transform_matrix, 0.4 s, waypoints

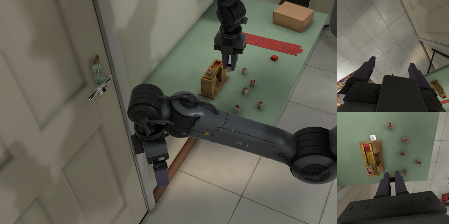R 213 -419 954, 0 0 -100, -78 62 0, 17. L 564 -14 1054, 0 0 -100, 0 -100 0, 94. Base. Camera 616 544 1806, -12 -69 -72, -96 26 -9
right matrix: -0.624 -0.781 -0.003 0.213 -0.781 0.624 0.002 -0.419 0.000 0.004 -1.000 0.954; gripper: 0.017
left matrix: 1.000 0.000 0.000 0.564 0.000 -1.000 -0.001 -0.014 0.000 0.001 -1.000 1.054; gripper: 0.094
base: 0.000 0.000 0.000

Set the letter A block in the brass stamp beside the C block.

right matrix: -0.707 -0.708 0.000 0.243 -0.708 0.707 -0.003 -0.492 0.002 -0.002 -1.000 0.939; gripper: 0.000
left matrix: 1.000 0.000 0.000 0.563 0.000 -1.000 0.000 -0.014 0.000 0.000 -1.000 1.054
